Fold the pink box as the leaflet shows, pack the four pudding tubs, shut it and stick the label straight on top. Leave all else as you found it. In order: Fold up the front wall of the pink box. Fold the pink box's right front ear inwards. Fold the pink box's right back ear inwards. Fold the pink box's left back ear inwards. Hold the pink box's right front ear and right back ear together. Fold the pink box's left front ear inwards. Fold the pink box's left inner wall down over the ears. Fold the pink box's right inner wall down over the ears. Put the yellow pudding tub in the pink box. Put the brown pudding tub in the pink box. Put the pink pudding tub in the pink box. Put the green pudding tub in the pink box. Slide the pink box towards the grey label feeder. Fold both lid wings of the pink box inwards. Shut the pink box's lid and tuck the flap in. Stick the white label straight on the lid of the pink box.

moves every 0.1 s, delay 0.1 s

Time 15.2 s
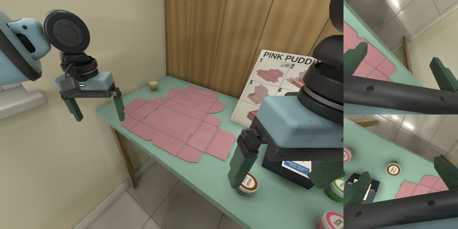C539 R539552274500600501400500498110e615512270 L451565327500600501400500498110e393524276 E500538

hold
B505500499
B518500498
B535500496
B546501494
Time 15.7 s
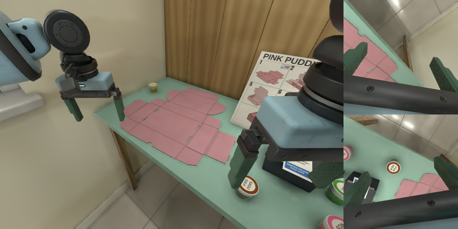C539 R539552274500600502400500498110e614512270 L451565327500600502400500498110e393525276 E500538

B549501494
B541500495
B527500496
hold
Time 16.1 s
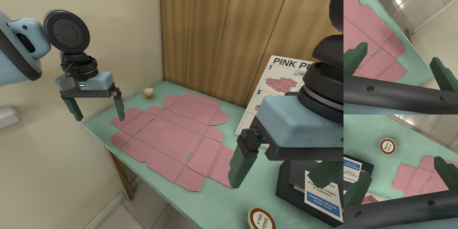C539 R539552274500600501400500498110e615512268 L451566326500600500400500498110e393524273 E500538

hold
hold
hold
hold
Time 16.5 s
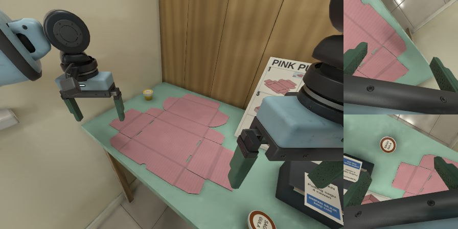C539 R539552274500600501400500498110e615512271 L451565327500600501400500498110e393524277 E500538

hold
hold
hold
hold
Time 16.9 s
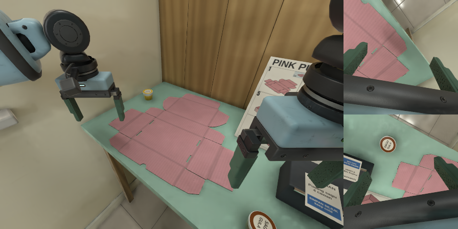C539 R539552274500600501400500498110e615512270 L451565327500600501400500498110e393524276 E500538

R498501499499501501500
R496501497498502502500
R494501496497503504500
R491502495496505505500
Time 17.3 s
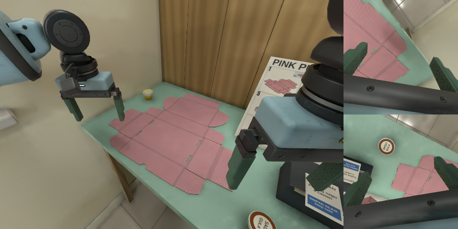C539 R538552273498600499400498500110e615512270 L451565327500600501400500498110e393524276 E500538

R488502493494506506500e501501500
R486502491493508507500e501500499
R484501490492510509500e502502499
R481500489490511510500e503504500
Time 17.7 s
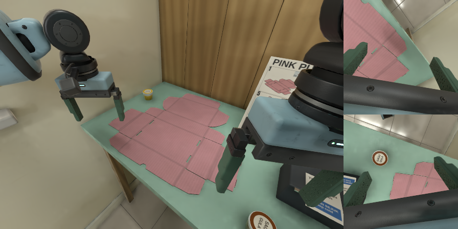C539 R533553270488599491401489511110e615513270 L451565327500600501400500498110e393524276 E500538

R479499488488512511500e502504500
R477497488487514511500e502505501
R475494488485516512500e503506501
R473491488483517513500e504506500
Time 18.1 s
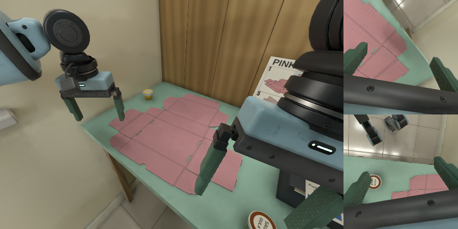C539 R523552265469592477408477533110e616515270 L451565327500600501400500498110e393524276 E500538

R472489489481519513500e503506500
R472485491478520512500e504506500
R472482495476522512500e504507500
R472479499475523513500e504507499
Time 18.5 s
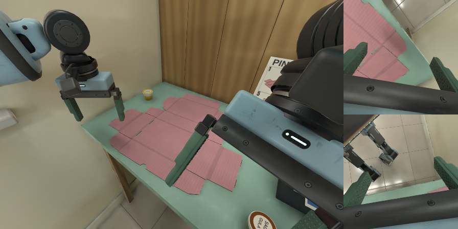C539 R511547260445575464427478564110e617517271 L451566327500600501400500498110e393524276 E500538

R473476502473523513500e506507498
R476473506472524513500
R480472511472524512500
R484470516472525513500
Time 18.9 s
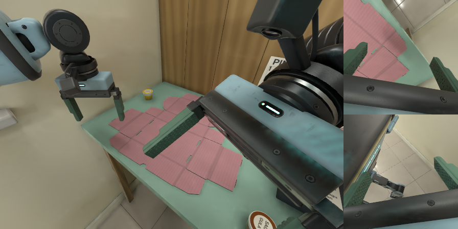C539 R500536261420548463457499590110e619519270 L451565326500600501400500498110e393524276 E500538

R488470521472525514500e512505491
R494471525471525515500e511506490
R499472530470525515500e512506489
R504475534469524515500
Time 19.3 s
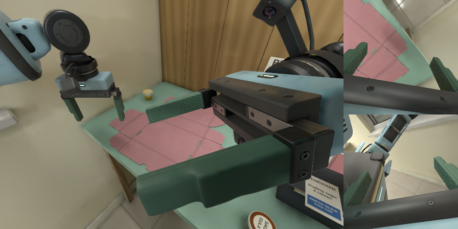C539 R496523271403517482489535593110e623522267 L451565327500600501400500498110e393524276 E500538

R507477539468525515500
R510482543465525515500
R512488547462524516500
R512496552458524516500
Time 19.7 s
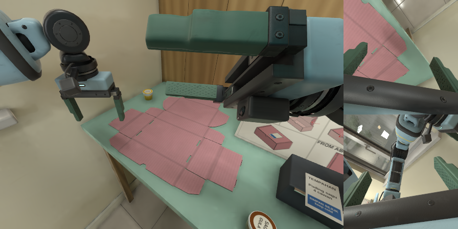C539 R499514288401495515506577564110e628524263 L451565327500600501400500498110e393524276 E500538

R512506555455524516500
R512515555453525516500e491493508
R514526553452527516500e488488509
R517533549453528516500e486487510
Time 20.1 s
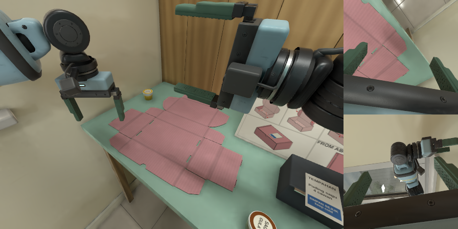C539 R504518311415497553496600499110e626523264 L451565327500600501400500498110e393524276 E500538

R521540542456530515500e485489511
R526546535458532513500e485489510
R529549526461533512500e485489509
R533548519465535511500e485489509
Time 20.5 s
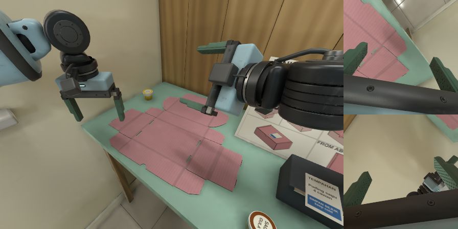C539 R514536329444527578463577447110e620518268 L451566327500600501400500498110e393524276 E500538

R535547513468536509500e484489509
R536544508470537508500e483492510
R535538505474538508500e484496511
R532532504478538508500e483498512
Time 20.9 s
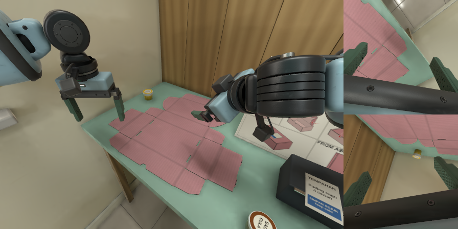C539 R529556334481560578425542449110e614515272 L451565327500600501400500498110e393524276 E500538

R527528503481536508500e485501512
R523524502484535508500e484502512
R519521501486533507500
R515517499488531506500
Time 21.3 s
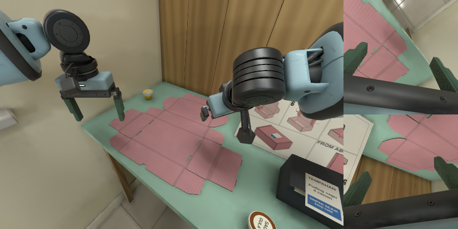C539 R540567336511579561403522488110e607515277 L451565327500600501400500498110e393524276 E500538

R513515497490528505500
R510513496491526503500
R508511495492523502500
R506509494493520502500
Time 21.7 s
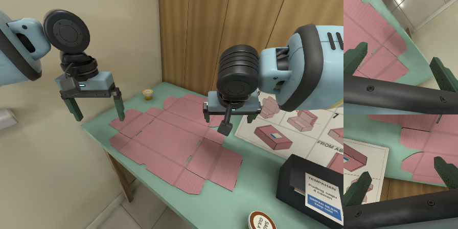C539 R545573334526588540405517525110e601518282 L451565327500600501400500498110e393524276 E500538

R505508494494518501500
R504506495495515500500
R503504495496512500500
R502504496497510500500
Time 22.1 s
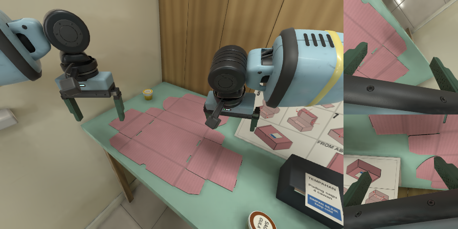C539 R547576332533591524414519547110e598520284 L451565327500600501400500498110e393524276 E500538

R501503497498507500500
R500502498498504500500
R500500499499502500500
hold
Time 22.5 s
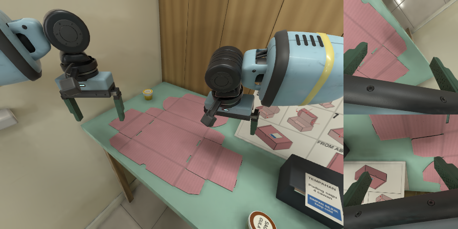C539 R548578331535592518418521554110e596521285 L451565327500600501400500498110e393524276 E500538

hold
R502499503500500500460 L504504516504506501460
R504498506500500500460 L508509533509512502460
R505500508500500500460 L511511541511515503460
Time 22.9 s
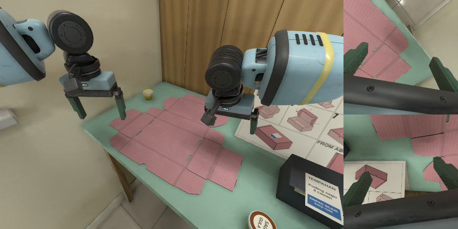C539 R548577332535592518419521554101e596521285 L452566331499600505400499504101e395525277 E500538

R505503507500500500460 L511511541511516503460
R503507505500500500460 L510511541511516503460e517505510
R502510503500500500460 L510511542512516503460e518503510
R501511501500500500460 L511510542512516503460
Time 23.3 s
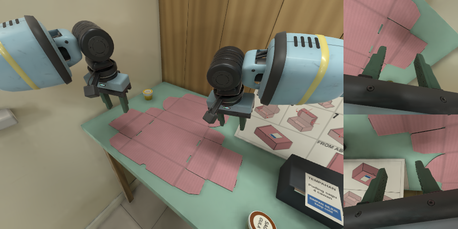C539 R550579334535592518419521554043e596522286 L456571349497598521404492526043e402527283 E500538

R501511501500500500464 L511512542512516503464
R500510501 L511514542511515503500
R500509501 L511515542510513502500
R501508501 L511518542506508501500
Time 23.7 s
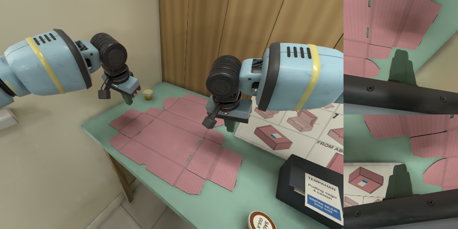C539 R550584335535592518419521554000e596524286 L461577366499593536413482545000e410531287 E500538

R501507501 L510521541
R501507501 L510520537
R500507501 L508517531502500500500
R500505500 L505513522
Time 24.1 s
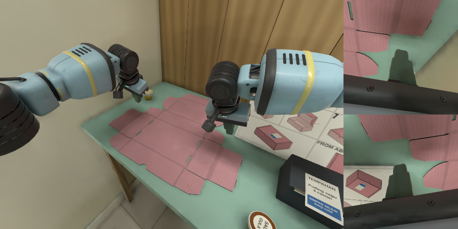C539 R550587335535592518419521554000e596526287 L465585383501592538415480549000e427538292 E500538

L502507511
hold
hold
hold
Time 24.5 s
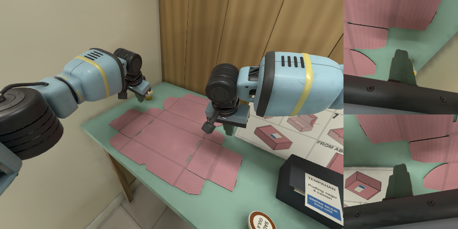C539 R550588335535592518419521554000e596527287 L466587387501592540415480548000e437541293 E500538

R502517499 L501517499
R503533499e502513502 L503533499
R502532499 L502532500e501513501
R500519500 L501519500
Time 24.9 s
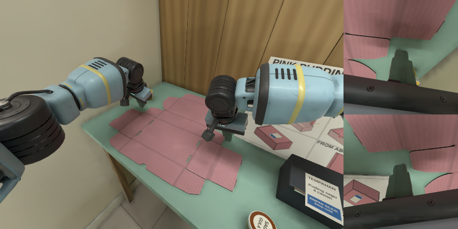C539 R551596335535592518419521554000e597529287 L466596386501592540415480548000e436545293 E500538

R499510499 L500508499500500500500
R499506499 L499507498
R496503497 L494503495
R492501493500499500500 L488501489500499500500
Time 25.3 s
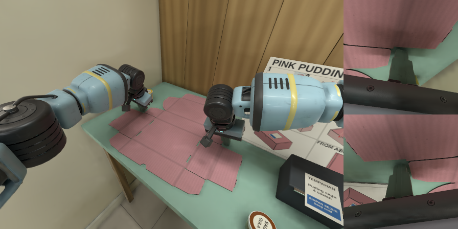C539 R551600335535592518419521555000e596532288 L466600386501592540415480548000e436547293 E500538

R488501488500497500500 L484501483500497500500
R486501486500497500500 L482501479500497500500
R486501486500497501500 L483502478499497500500
R487501487499497501500 L483502479499497500500
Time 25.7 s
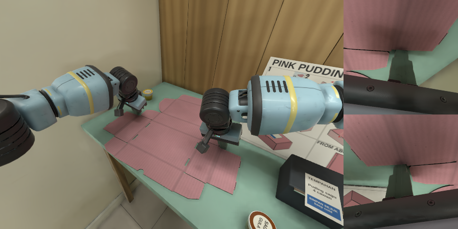C539 R546600330535591520417520552000e595532289 L460600379499591540413479545000e422546292 E500538

R489501488499497500500 L485502481e474495493
R491501490 L487502484499498501500e480494493
R494501494 L492502490
R497501498499499501500
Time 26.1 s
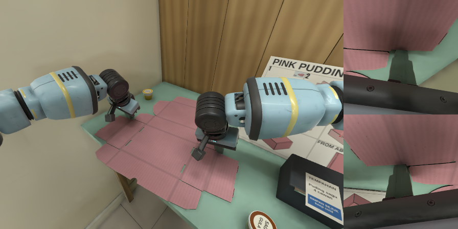C539 R542600326534592521415521549000e594532289 L455600372498592540412479542000e410543288 E500538

hold
R500501500
R500499500500500500500 L500499499
R498486500500500501500 L499483498
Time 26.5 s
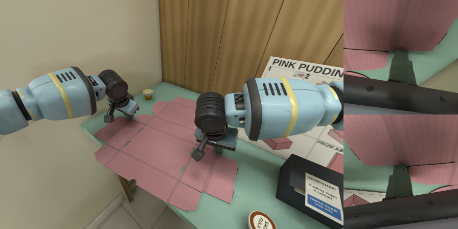C539 R542600325534592521415520549000e594532289 L454600371498592540412479542000e409543288 E500538

R494473500500500503500e501483496 L499467497500501500540
R484476501501499509500e501488497 L500468490502507501540
R474489503501498514500 L500483482504514503540
R468497505500498517500 L500494476504517505536
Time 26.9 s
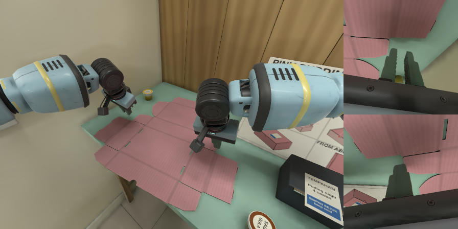C539 R537592326525594522413512548000e594528288 L454590368499591542415477548022e406538287 E500538

R466498506500498518500 L502497474505518505500
R465499505500498519500 L502498472505518505500
R465499504501498519500e500509501 L502498472504518504500e478495486
R465499504501498518500 L502498473504518504500
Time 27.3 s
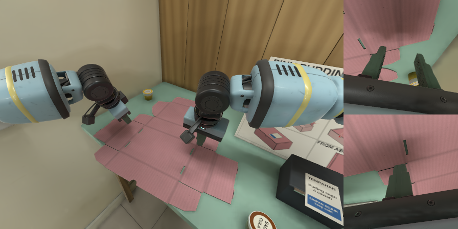C539 R522591328498598522411489545000e595532289 L454588356504588548433467566051e395537280 E500538

R465499505501498518500 L501499472505518505500
R465500505501498518500 L501499472505518505500
R465500505501498518500 L502499473504518504500
R467505505500498516500 L502499473504518504500
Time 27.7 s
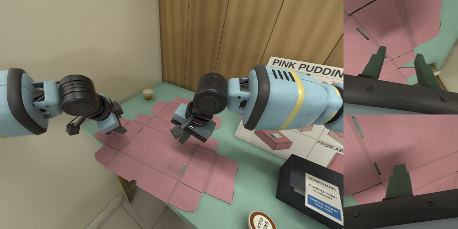C539 R507591329472593522416465542000e594537290 L455588344511585552455457579051e386536273 E500538

R471511506500498512500e492517504 L502498472505518505500
R478517506501499507500e490513504 L501498472505518505500e485497483
R485520506 L501499472504518504500
R493517504500500500500 L502498473504518504500
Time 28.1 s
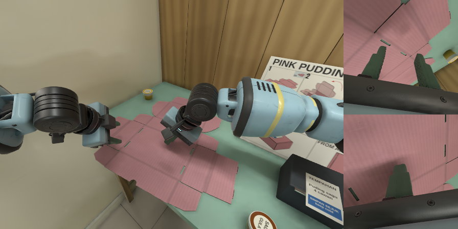C539 R496596332458588522422453540000e591544291 L456586332519582554481449584051e379536266 E500538

R497513501 L502499473505518505500
R500508500 L502498472505518505500
R501507499 L501499472504518504500
R501508499 L501499473504518504500
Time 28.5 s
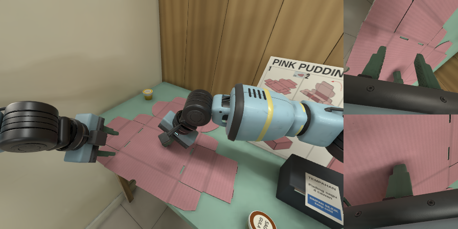C539 R494599333458588522422452540000e589547292 L457586320528580553508443582051e372536259 E500538

L502501474505517505500e489500484
L504505476505516504500e492501487
L505513480504515504500
L508528486502509502500
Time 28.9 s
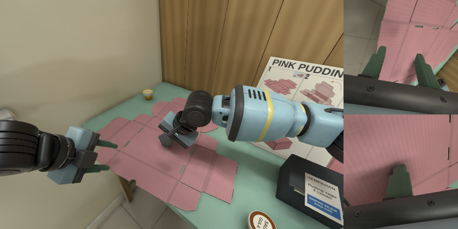C539 R494600333458588522422452540000e589547292 L458587310536578551531438572051e368537252 E500538

L511539494500503501500
R501507500 L512535505
L511524513
L507512511
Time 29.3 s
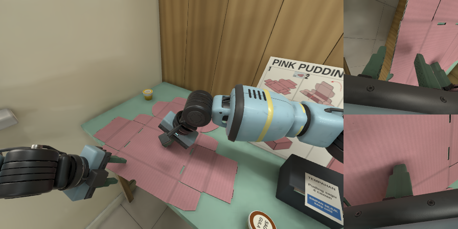C539 R494600333458588522422452540000e589547292 L463601309537578550536438570051e370543256 E500538

hold
hold
hold
L502490505499500500500
L504480510497500501500e508483508
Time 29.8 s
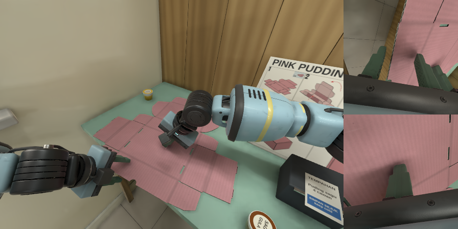C539 R494600333458588522422452540000e589547292 L464603311537578550536438570051e372545259 E500538

L506474513495500503500e512476513
L508474515492500504500
L511476519490500505500
L513480523488500506500
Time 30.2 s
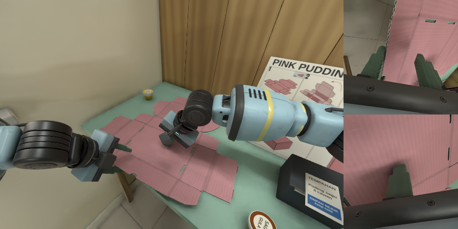C539 R495599334458588523422452540000e589547292 L465594314534584543538446575052e376536263 E500538

L514488525486500507500
L514494526485500508500
L514501526485500508500
R500508497 L513507526486500507500
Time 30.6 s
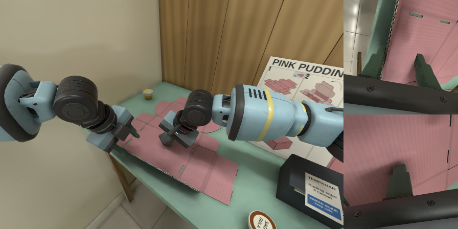C539 R495599333458588523422452540000e589547292 L470588324524594525543467584051e389530275 E500538

L512511524489499506500
L510513520492499505500e532503517
L506510512
L501506504498500501489
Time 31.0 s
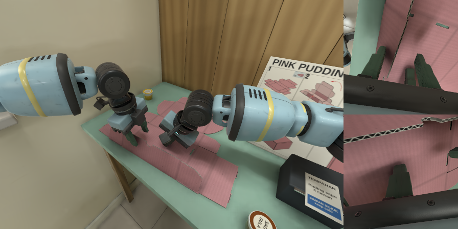C539 R495599333458588523422452540000e589547292 L475590333515599507545487588051e404530284 E500538

L494501490495500502500
L488499479491500504500
L484501474493500504500
L482504474496500502460
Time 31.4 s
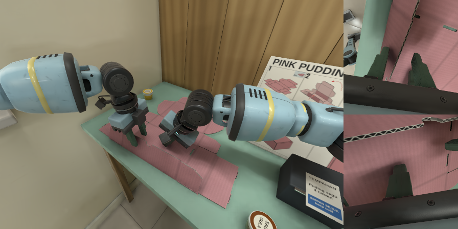C539 R495599333458588523422452540000e589547292 L473590329512599499546496589040e405530284 E500538

L486504481e484496491
L492502489e492496495
Le497498498
L497501499499499501500
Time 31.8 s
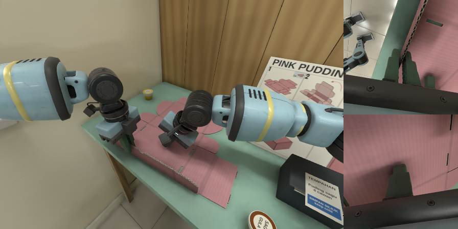C539 R494599333457588522422452540000e589547292 L469592321510599496546499589004e399529281 E500538

hold
hold
R506489496
R510473490
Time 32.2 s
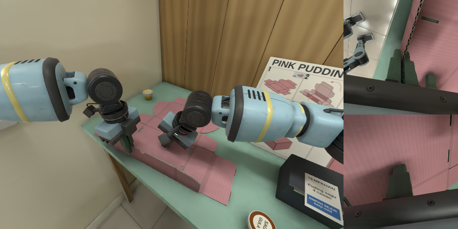C539 R494599332457588522422452540000e589548292 L469592320510599496547498588003e398529281 E500538

R512466479498500495500e510474496
R514471466495500491500
R516477459494500489500
R517481457493500488500
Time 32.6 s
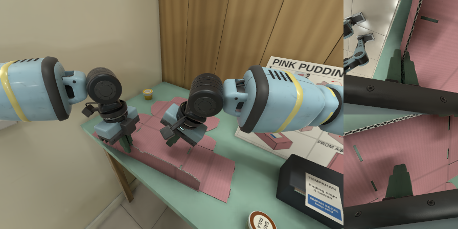C539 R500587321465592518418461542000e593538290 L468592320510599496546499589003e398529281 E500538

R518482455493500488500e500477496
R516483455494500488500e499477496
R507488453495500491500e496479497
R497497452496500495500
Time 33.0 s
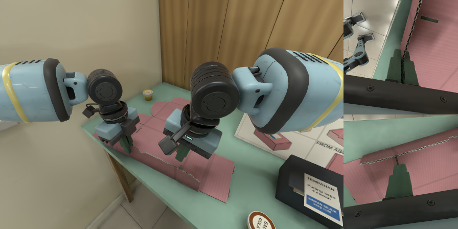C539 R507580303481598510413479545000e594530289 L468592321510599496546499589003e398529281 E500538

R492508457
R492520465
R501533480
R512537496
